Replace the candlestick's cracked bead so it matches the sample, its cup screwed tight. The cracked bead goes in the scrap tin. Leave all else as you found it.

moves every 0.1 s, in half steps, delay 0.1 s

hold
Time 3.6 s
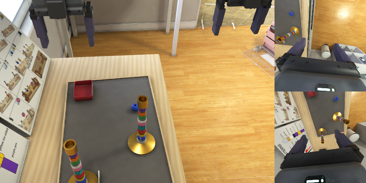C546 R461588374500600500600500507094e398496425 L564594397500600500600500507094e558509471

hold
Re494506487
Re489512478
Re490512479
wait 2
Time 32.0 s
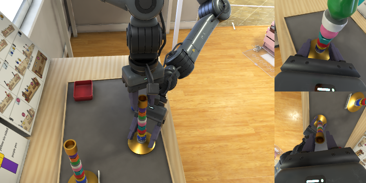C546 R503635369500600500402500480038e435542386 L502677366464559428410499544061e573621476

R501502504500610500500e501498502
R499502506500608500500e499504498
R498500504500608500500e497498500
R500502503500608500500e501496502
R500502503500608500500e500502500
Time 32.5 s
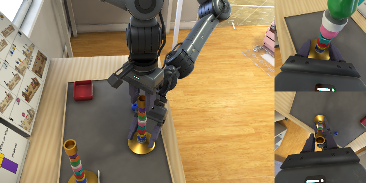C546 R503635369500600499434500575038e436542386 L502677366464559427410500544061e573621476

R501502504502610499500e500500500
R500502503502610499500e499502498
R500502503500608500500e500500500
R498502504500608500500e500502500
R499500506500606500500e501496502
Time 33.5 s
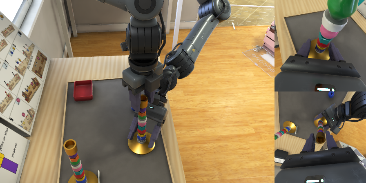C546 R503635369500600500577500564038e435543386 L502677366464559428410499544061e573621476

R500502503500498500462
hold
hold
hold
hold
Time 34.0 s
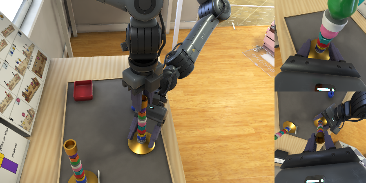C546 R504635369500600500576500565029e435543386 L502677366464559428410499544061e573621476

hold
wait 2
R498500504501486502500
R498500504501464502500
R497500503500434500500e505480506
R497500503500406500500
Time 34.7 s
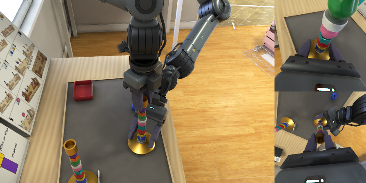C546 R504635369500600500555500583029e436541386 L502677366464559428410499544061e573621476

R498500501500394500500
R498500501500392500500e509472511
R497500503500392500500
R497500503500390500500
R498500501500390500500e513470515
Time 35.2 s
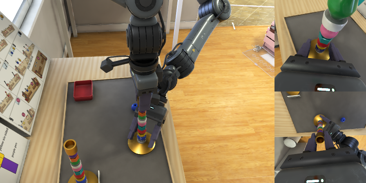C546 R504635369500600500457500590029e438534389 L502677366464559428410499544061e573621476

R498500501500390500500e509480511
R497502503500390500500e501496502
R497502503500392500500e500498500
R498502501500392500500e500500500
R500502503500392500500e501498502
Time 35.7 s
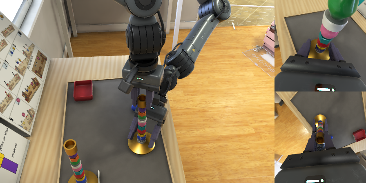C546 R504635369500600500400500509028e439532390 L502677366464559428410499544061e573621476

R498502504500392500500e498498501
R497502503500392500500e496502498
R497502503500392500500e497500500
R497502503500390500500e497498500
R497502503500390500500e497498500
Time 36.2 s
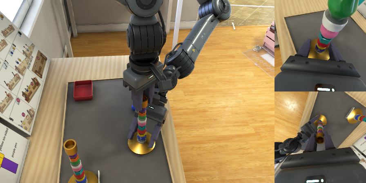C546 R504635369500600500442500418028e439531391 L502677366464559428410499544061e573622476

R498502501500392500500e499500498
R498502501501392502500e499502498
R497502503501392502500e499504498
R497502503500392500500
R497502503501392502500e501498502
